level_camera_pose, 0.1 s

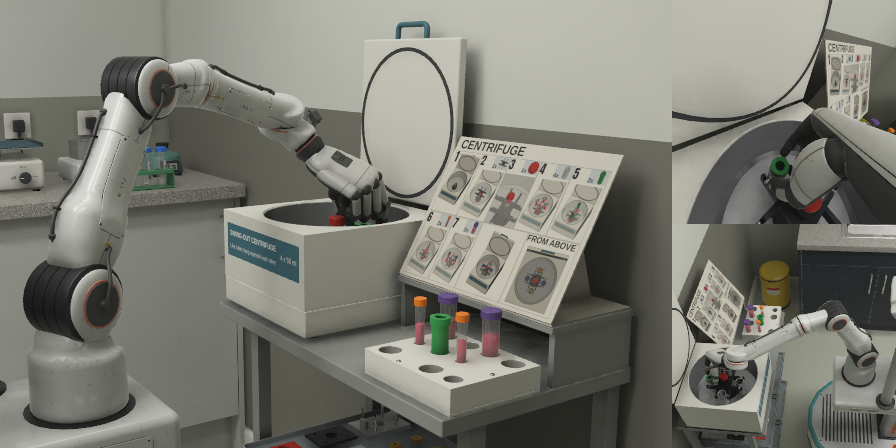R 58 355 1854, 16 93 34, 90 0 -43, 25, tips 21 34 177, 22 99 179, 9 61 100, -14 57 86, -31 56 78. Base. Camera 531, 0 19 98, 100 0 0
R515589714516593534590500457025t500500500i500500500m500500500r500500500l500500500 B500500500

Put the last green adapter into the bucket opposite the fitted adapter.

R514587714516593534590500457025m499501504r500500506l501498503
